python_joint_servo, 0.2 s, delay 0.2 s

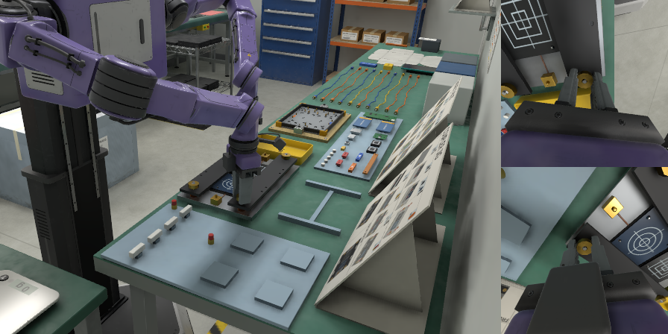R joints 81 11 71 90 -76 -82 -126, 428 32 54, 0 0 -100, -78 63 0, 25. L joints 145 77 -7 136 -99 -62 144, 290 322 53, 0 0 -100, -93 36 0, 25. Torso joints 823. Base. Camera 846 -834 597, -38 82 -44, 90 44 4
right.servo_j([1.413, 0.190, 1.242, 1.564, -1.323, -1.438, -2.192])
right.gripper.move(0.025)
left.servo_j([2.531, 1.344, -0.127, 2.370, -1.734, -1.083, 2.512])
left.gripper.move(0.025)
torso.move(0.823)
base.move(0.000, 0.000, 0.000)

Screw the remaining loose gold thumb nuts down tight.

right.servo_j([1.450, 0.174, 1.197, 1.561, -1.301, -1.394, -1.626])
right.gripper.move(0.012)
left.servo_j([2.487, 1.280, -0.102, 2.370, -1.741, -1.020, 1.863])
left.gripper.move(0.012)
